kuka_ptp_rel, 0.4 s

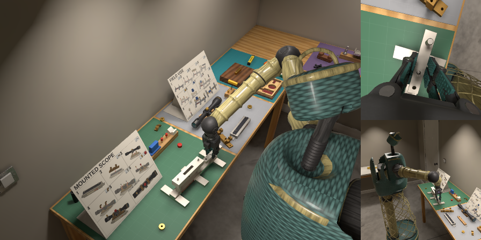R joints 109 64 37 127 71 68 -17, 518 -383 75, -3 -19 -98, -99 13 0, 26. Torso joints 831. Base. Camera 46 705 1347, 39 -63 -66, -85 -53 1

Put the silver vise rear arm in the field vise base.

PTP_REL {A1 -0.21, A2 -0.28, A3 0.04, A4 -0.14, A5 -0.03, A6 -0.17, A7 0.19}
GRIP(0.8)
